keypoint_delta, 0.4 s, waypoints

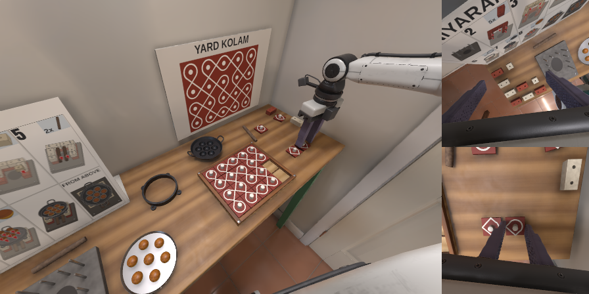R 308 422 453, 0 100 0, 89 0 46, 40. L -470 213 -2, 0 100 0, 96 0 28, 128. Base. Head -16 45. Camera 450, 0 71 71, 100 0 0

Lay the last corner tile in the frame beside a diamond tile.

R500505500535499518464499482 B500500500
